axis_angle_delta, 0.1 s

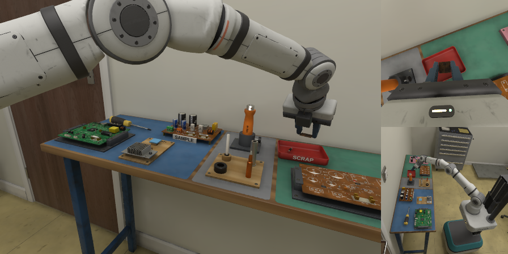R 656 -620 84, 56 -23 -80, -39 -92 -1, 29. Base. Camera 11 -457 294, 91 26 -33, 28 -96 2

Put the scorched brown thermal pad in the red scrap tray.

position: 0.4 -0.6 -1.5; rotation: -0.83 -0.47 -0.31 1.0; gripper: 2.7
base: 0.0 0.0 0.0
